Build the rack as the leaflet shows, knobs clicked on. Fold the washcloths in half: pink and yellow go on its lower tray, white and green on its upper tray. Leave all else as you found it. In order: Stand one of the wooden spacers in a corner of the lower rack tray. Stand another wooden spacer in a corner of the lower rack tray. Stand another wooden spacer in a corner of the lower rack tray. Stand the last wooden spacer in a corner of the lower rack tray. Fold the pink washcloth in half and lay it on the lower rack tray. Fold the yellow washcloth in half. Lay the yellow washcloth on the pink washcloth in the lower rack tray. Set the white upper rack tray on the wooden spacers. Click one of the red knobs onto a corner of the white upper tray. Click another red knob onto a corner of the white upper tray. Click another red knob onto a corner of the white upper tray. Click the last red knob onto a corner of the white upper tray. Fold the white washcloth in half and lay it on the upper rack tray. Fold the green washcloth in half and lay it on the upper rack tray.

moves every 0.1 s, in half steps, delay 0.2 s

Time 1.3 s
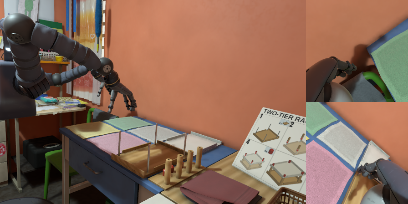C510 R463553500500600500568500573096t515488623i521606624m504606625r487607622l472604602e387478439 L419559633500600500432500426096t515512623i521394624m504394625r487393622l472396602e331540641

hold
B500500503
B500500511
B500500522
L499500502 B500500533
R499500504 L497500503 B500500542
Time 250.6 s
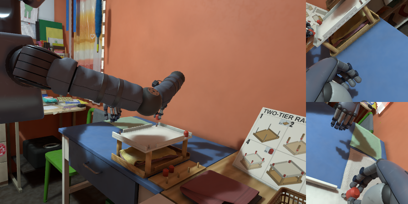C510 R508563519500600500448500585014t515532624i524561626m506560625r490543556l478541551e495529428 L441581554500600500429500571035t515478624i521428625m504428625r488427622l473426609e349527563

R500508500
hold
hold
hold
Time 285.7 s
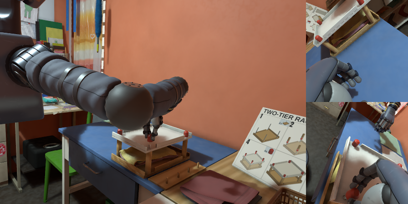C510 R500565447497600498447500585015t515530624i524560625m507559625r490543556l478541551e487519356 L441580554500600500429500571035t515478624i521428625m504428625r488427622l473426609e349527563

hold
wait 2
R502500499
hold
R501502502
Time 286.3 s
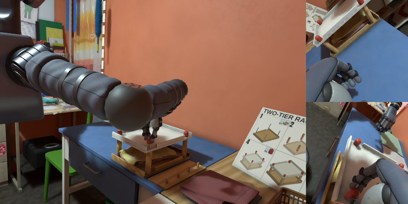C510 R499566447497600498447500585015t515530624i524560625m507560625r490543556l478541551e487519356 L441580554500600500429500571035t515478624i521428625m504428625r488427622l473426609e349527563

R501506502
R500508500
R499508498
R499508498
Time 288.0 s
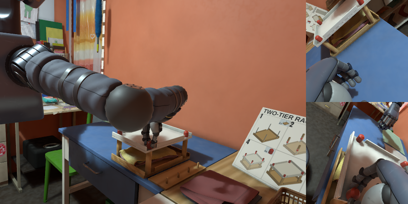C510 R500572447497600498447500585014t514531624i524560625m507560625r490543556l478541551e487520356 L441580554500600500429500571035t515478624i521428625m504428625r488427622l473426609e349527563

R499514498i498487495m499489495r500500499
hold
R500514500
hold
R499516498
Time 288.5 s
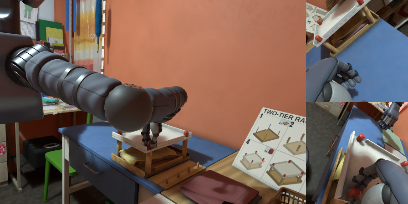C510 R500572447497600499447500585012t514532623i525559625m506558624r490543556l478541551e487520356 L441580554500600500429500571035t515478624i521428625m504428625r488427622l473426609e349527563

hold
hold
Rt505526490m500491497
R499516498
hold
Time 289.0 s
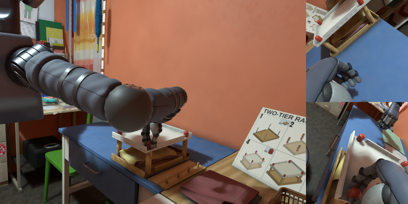C510 R500573447498600499447500585012t514532623i525559625m505558624r490543556l478541551e487520356 L441580554500600500429500571035t515478624i521428625m504428625r488427622l473426609e349527563

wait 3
R499512498
R499508498
R498504499
R498500499
R498498499
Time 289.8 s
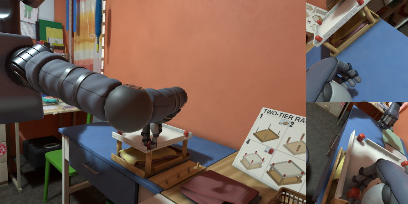C510 R500573447497600499447500585012t514532623i525559625m505558624r490543556l478541551e487520356 L441580554500600500429500571035t515478624i521428625m504428625r488427622l473426609e349527563

R498496499
Rt506526490i496486495
R498496501
hold
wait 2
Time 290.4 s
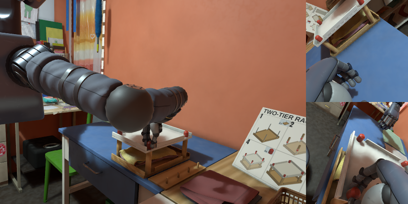C510 R500572447497600498447500585012t514532624i524560625m505558625r490543556l478541551e487520356 L442580554500600500429500571035t515478624i521428625m504428625r488427622l473426609e349527563

Rt503514496i499493498m500495498
Rt499500500i500499500m500499500
Rt500499500i500501500m500502500
Rt500498500i500503500m500503500
R499498498t501498500i500504500m500504500
Rt501494500i500507500m500508500r500499502l500499501
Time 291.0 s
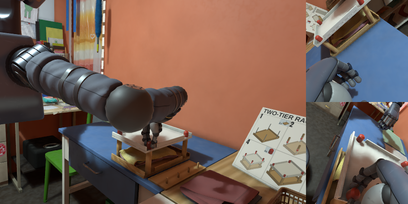C510 R500572447497600498447500585016t514529624i524561626m505560625r490543556l478541551e487520356 L442580554500600500429500571035t515478624i521428625m504428625r488427622l473426609e349527563

Ri500506500m500507500r500500504l501497503
Rt500497500m501505500r500499504l500498505
Rm501502500r500498506
Rr500498505l500500502
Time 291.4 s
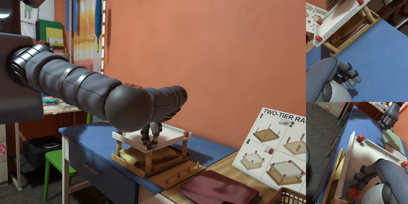C510 R500572447497600498447500585029t515524624i524568625m506568625r490542559l479539553e487520356 L441580554500600500429500571035t515478624i521428625m504428625r488427622l473426609e349527563

Rm500501500r500499504l501500502
hold
Rr500500502l501500502
Rl500500502
hold
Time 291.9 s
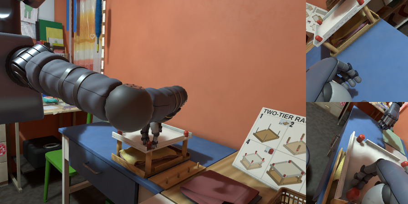C510 R500572447497600498447500585030t515524624i524569625m506569625r490540565l479539557e487520356 L441580554500600500429500571035t515478624i521428625m504428625r488427622l473426609e349527563

R500496500
R500486500l500500501
R499470502i500501500m500501500
R497452505500498500500
R491448515500494500500t500497500i500504500m500504500
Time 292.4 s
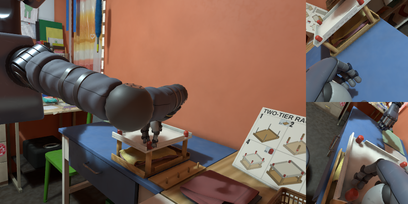C510 R500570447497600498447500585030t515524624i524569625m506569625r490540566l479539559e487519356 L442580554500600500429500571035t515478624i521428625m504428625r488427622l473426609e349527563

R485458529501488498500m500503500
R481468538501486498500t500494500i500506500m500505500
R480474540501484498500
R482480540501484498500t500494500i500505500m500505500
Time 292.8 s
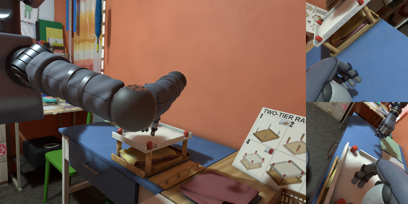C510 R497560451498600499442500581036t515522624i524573625m506573625r490540566l478539560e489520360 L441580554500600500429500571035t515478624i521428625m504428625r488427622l473426609e349527563

R484482535502488499500
R486486526500490500500i500503500m500503500
R490492517
R494496510502496499500
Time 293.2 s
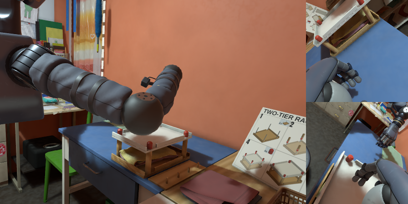C510 R494555459500600500433500575048t514515624i524578626m506578625r490540566l478539560e493525369 L441580554500600500429500571035t515478624i521428625m504428625r488427622l473426609e349527563

R499498502502498499500
hold
hold
hold
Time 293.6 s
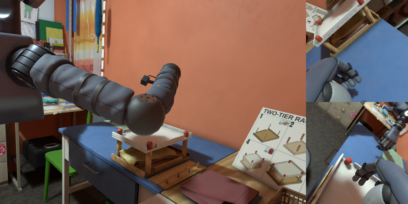C510 R493554461500600500431500573049t514515624i524579626m506579625r490540566l478539560e494526372 L441580554500600500429500571035t515478624i521428625m504428625r488427622l473426609e349527563

Rt501498500i500501500
Rt500493501i499508501m500505501r500499505l501500501
Rt500484501i498514501m499513501r499501525l501498514
Rt500478499i497521499m498521500r496527550l499510538
Rt501480498i498518498m498521499r497557549l494542546
Ri499512498m499515499r499558528l492562528
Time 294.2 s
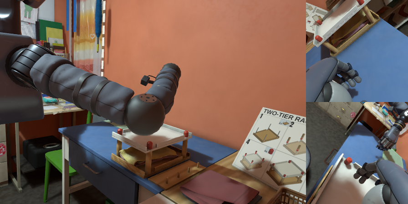C510 R493554461500600500432500573071t514504625i523590627m506588626r490539583l480536569e494526372 L441580554500600500429500571035t515478624i521428625m504428625r488427622l473426609e349527563

Rt500495499r500541505l495551505
Rr501519498l499525494
Rl500508496
Rr500503499l500504498 B503500500
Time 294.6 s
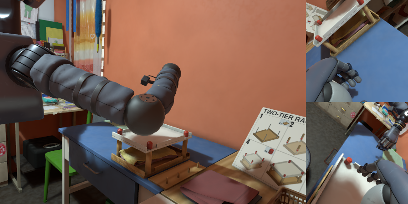C510 R493554461500600500432500573096t515488623i521605625m504606625r487602623l472597606e494526372 L441580554500600500429500571035t515478624i521428625m504428625r488427622l473426609e349527563

B512500500
Rl500501500 B525500500
Rl500501500 B537500500
Rl500502499 B547500501
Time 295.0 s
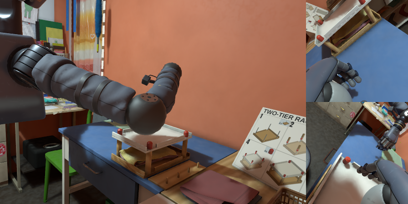C510 R494554462500600500432500573096t515488623i521604625m504607625r488607622l472603603e496526374 L443580555501600500429500571035t515478624i521428625m504428625r488427622l473426609e350527564

Rl500501499 B555500501
B560500501
B562500500
Rl500500501 B561500500
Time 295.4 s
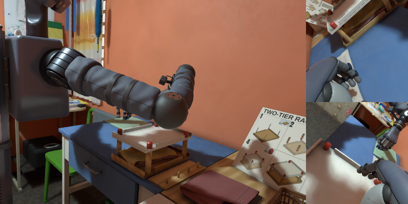C510 R511554479500600500432500573096t515488623i521604625m504607625r488607621l472604602e510526388 L459580571500600500429500570035t515478624i521428625m504428625r488427622l473426609e364527578

Rl500499501 B557500500
Rl500500501 B551500501
B542500501
Rl500501499 B531500500
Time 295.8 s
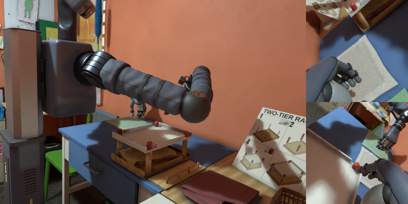C510 R530555498500600500431500573096t515488623i521604625m504607625r488607621l472603603e529526407 L478581590500600500429500570035t515478624i521428625m504428625r488427622l473426609e383527597

Rl500501500 B519500500
Rl500501500
hold
hold
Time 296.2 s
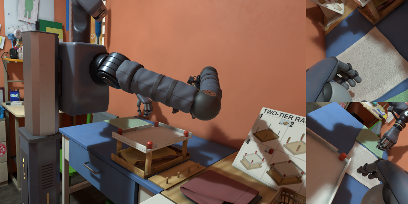C510 R538555507500600500431500573096t515488623i521604625m504607625r487607621l472604602e539526417 L487581599500600500429500570035t515478624i521428625m504428625r488427622l473426609e393527607

hold
hold
hold
hold
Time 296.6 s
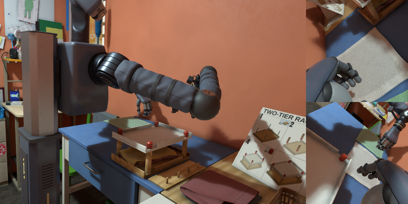C510 R537554506500600500431500573096t515488623i521604625m504607625r487607621l472605602e539526417 L486580598500600500429500570035t515478624i521428625m504428625r488427622l473426609e393527607

R498498499
hold
hold
R496500507t500501500i500501500m500499500r500499500l500499501 L504500499
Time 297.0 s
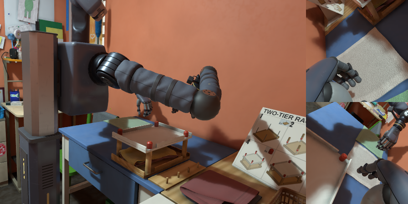C510 R537554506500600500431500573096t515488623i521604625m504607625r487607621l472605602e539526417 L486580598500600500429500570035t515478624i521428625m504428625r488427622l473426609e393527607

R488500516t500504501i500498501m500496500r500496500l500497502 L507500496
R478500528t500510503i500493502m500495500r500496500 L514502492
R469502541t500505501i500496501m500497500r500497500l500499501 L520502491
R467502546501500502500t500503500i500498500m500496500r500496500l500497502 L522502490
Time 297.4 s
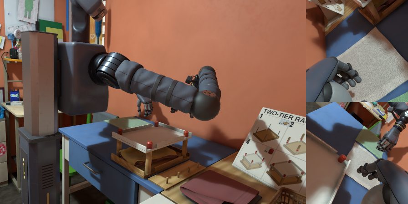C510 R536554507500600500431500573096t515489623i521604625m504605625r488605622l472603603e540527418 L487580598500600500429500570035t515478624i521428625m504428625r488427622l473426609e394527607

R467500548t500502500i500502499m500495500r500495500l500496502 L524502490499502498500t500501500m500499500r500499500l500499500
R467500546t500503500r500495500l500496502 L524502490
R467500546502500499500t500504500i500500498m500495500r500495500 L522502488
R467502546i500497498m500495500r500495500l500498501 L522502490
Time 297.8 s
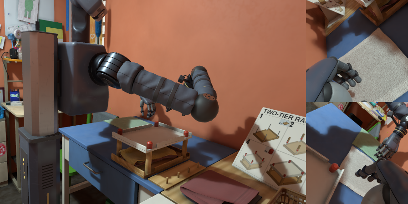C510 R528555518499600500431499573086t515496625i521595627m504599625r488599622l472599605e541531428 L492581595501600500429501571036t515479624i521428625m504427625r488427622l473425609e399528606

R465502546502500501500t500503500i500500499m499495500r500495500l500497501 L524502490i500499500
R467500546t500504500i500510499m499495500r500495500 L524502490498502501500
R467500546m500495500r500495500l501494502 L522502488
R467502546t500504500i500506499m500495500r500495500l500494502 L522502488
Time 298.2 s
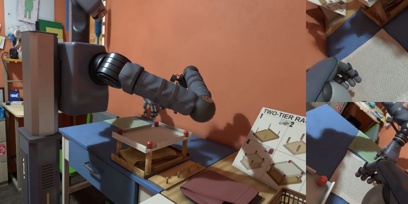C510 R521555529499600501431498573079t515500625i521595626m504593625r488593621l472595607e542534438 L498582593501600499430501571037t515479624i521427625m504427625r488427622l473425609e404529605

R467502546t500503500m500495500r500495500l500492502 L522502490t500501500l500499500
R467502546t500503500m500495500r500495500 L522502490499500498500
R465504546502500501500t500507500m500495500r500495500l500494500 L524502490
R465512546t500509500m500495500r500495500e494506541 L524502490
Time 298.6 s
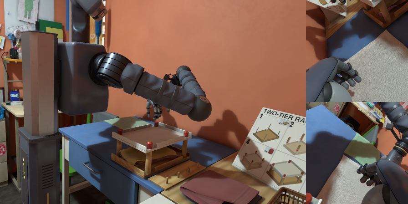C510 R513555539499600501431498573075t515505625i521603625m504587625r488586621l472587609e542536449 L503582591501600499430502572037t515479624i521427625m504427625r488427622l472424609e409529603

R465520546t500509500m500495500r500495500l500496500 L524500488500502500500m500499500r500499500
R467534542t500503500m500495500r500496500 L522502488
R471546539t500502500m500496500r500496500l500497500 L522502490e523494492
R476554533t500503500 L524502490499500498500
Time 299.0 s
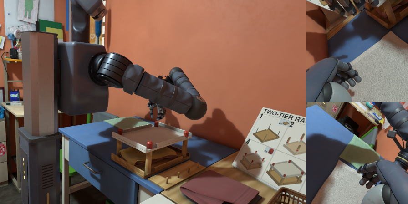C510 R506559550498600502431497572063t515514625i521604625m504580625r488580621l472581609e541537460 L508583588501600498431502572038t515480624i521427625m504426625r488426622l472424609e414530601

R478558528m500497500r500498500l500498500 L524502488t500501500i500499500
R480558526t500503500m500498500 L522502488
R480556526t500504499i500497501r500508500l500508500 L522500490500502500500
R479552524t501517497i500489503m500495499r500507500l500508500 L520502491
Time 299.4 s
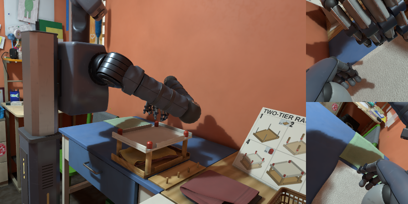C510 R500571557498600502431497573058t515516625i521604625m504576625r488577621l472579609e537543465 L513583586502600498431503572039t515480624i521426625m504426625r488426622l472424609e419530599

R483544521t500501500i500494500m500499500r500497500l501496500 L518502491
R489530515i500492499r500495500l501495500 L513500495
R494518508i500495498r500495500 L508500498
R497508503i500491499r500497500l500497500
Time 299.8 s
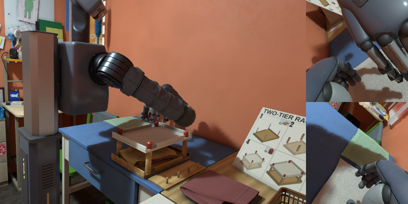C510 R497581561498600502431497573042t516527623i521595627m504573625r488582622l472584610e533548469 L517584584502600498432503573039t515481624i521426625m504426625r488426622l472424609e424530596

R498502501i500488500l500497500
Ri500487500
Rt500504499i500498500m500499500
Rt501513498i500497500m500497500
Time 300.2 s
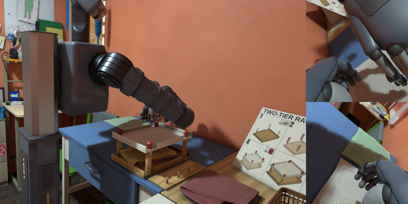C510 R496584563498600502431497573045t515519625i521583625m504574625r488575622l473577609e532549470 L518584584502600498432503573039t515481624i521426625m504426625r488426622l472424609e425530596

Rt500499500m501500500e514480498
Rt500504499i500493499m500499499e525460500
Rt499493501i500496500m500502500e527452499
Ri500497500e523452500
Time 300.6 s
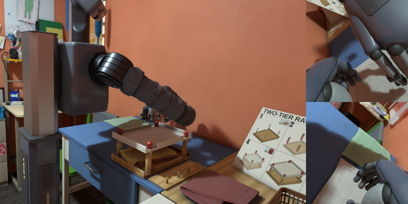C510 R496584563498600502431497573036t516524624i521578625m504573625r488575622l473577609e533548470 L518584584502600498432503573039t515481624i521426625m504426625r488426622l472424609e425530596

Re521452503
R500500500
Re504488501
hold
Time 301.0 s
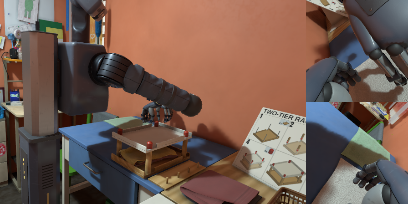C510 R496584563498600502431497573039t515520624i521574625m504574625r488575622l473577609e538537470 L518584584502600498432503573039t515481624i521426625m504426625r488426622l472424609e425530596

hold
hold
R500504500 L499504498
R500512500 L499512498
R500522500 L500522500
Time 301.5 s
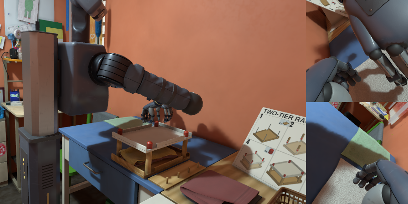C510 R496584563498600502431497573040t515520624i521574625m504574625r488575622l473577609e539535470 L518584584502600498432503573039t515481624i521426625m504426625r488426622l472424609e425530596

R500530500 L500530500
R500534500 L500534500
R500536500 L500536500
R498532501 L500532500
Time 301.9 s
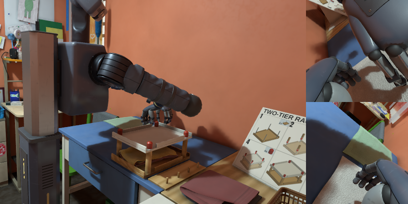C510 R496588563498600502431497573040t515520624i521574625m504574625r488575622l473577609e538538470 L518588583502600498432503573039t515481624i521426625m504426625r488426622l472424609e426532595

R499530498 L500528500
R499524498 L500524500e503506495
R500518500 L500520500e501502498
R500512500 L500512500
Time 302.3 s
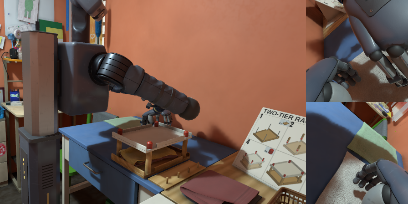C510 R496596563498600502431497573040t515520624i521574625m504574625r488575622l473577609e536541470 L518595583502600498432503573039t515481624i521426625m504426625r488426622l472424609e426536593

R500508500
L498502501
hold
L500500500
